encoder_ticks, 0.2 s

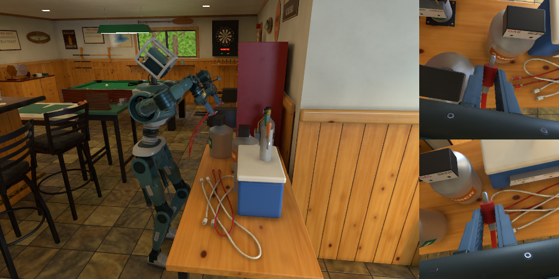R joints 115 45 -85 129 84 -89 78, 418 -128 1229, 56 6 -82, 10 -99 0, 17. L joints 114 47 -85 129 83 -89 77, 420 139 1224, 56 -5 -83, -10 -100 -1, 17. Torso joints 486. Base. Camera 684 -1529 1605, -18 92 -36, 98 19 -1
3354,2564,1076,3511,3002,1035,2936,17,3342,2585,1076,3518,2991,1033,2922,17,486,0,0,2048

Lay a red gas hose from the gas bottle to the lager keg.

3354,2565,1076,3511,3002,1035,2934,0,3342,2584,1076,3517,2991,1033,2921,0,486,-3,28,2045
